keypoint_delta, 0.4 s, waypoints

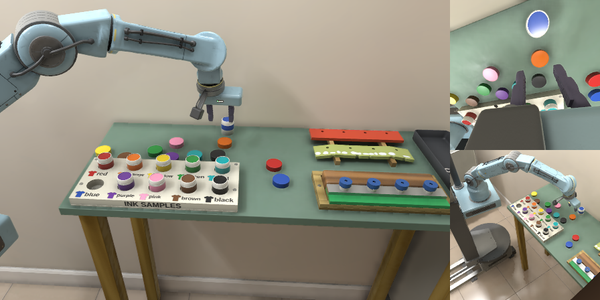R -32 447 819, 3 98 22, 99 -1 -13, 43. Base. Camera 535, 0 56 83, 100 0 0

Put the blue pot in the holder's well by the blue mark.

R518519555504497512503497509
